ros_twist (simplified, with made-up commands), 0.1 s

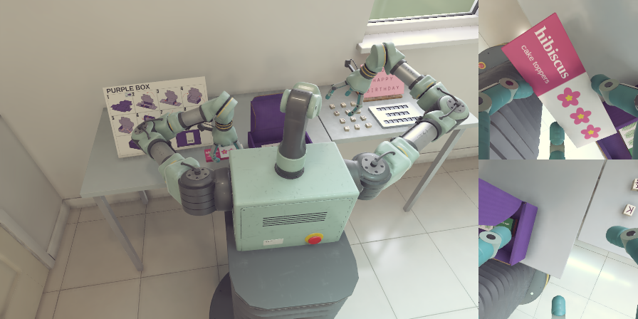R 529 -349 1022, 24 29 -93, -12 -94 -33, 110, tips 0 -63 146, 55 32 147, -55 32 147. L 377 139 926, 8 2 -100, 99 11 9, 64, tips 0 46 147, 31 -20 146, -31 -20 146. Base. Camera -431 154 1724, 69 -6 -72, -10 -99 -2

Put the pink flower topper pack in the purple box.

right_twist: {linear: {x: 0.000, y: 0.000, z: 0.000}, angular: {x: 0.00, y: 0.00, z: 0.00}}
right_gripper: {position: 0.110}
right_thumb: {thumb_x: 0.000, thumb_y: 0.000, thumb_z: 0.000}
right_index: {index_x: 0.000, index_y: 0.000, index_z: 0.000}
right_middle: {middle_x: 0.000, middle_y: 0.000, middle_z: 0.000}
left_twist: {linear: {x: -0.019, y: -0.099, z: -0.011}, angular: {x: 0.00, y: -0.06, z: 0.00}}
left_gripper: {position: 0.049}
left_thumb: {thumb_x: 0.000, thumb_y: 0.000, thumb_z: 0.000}
left_index: {index_x: 0.000, index_y: 0.000, index_z: 0.000}
left_middle: {middle_x: 0.000, middle_y: 0.000, middle_z: 0.000}
cmd_vel: {linear: {x: 0.000, y: 0.000}, angular: {z: 0.00}}
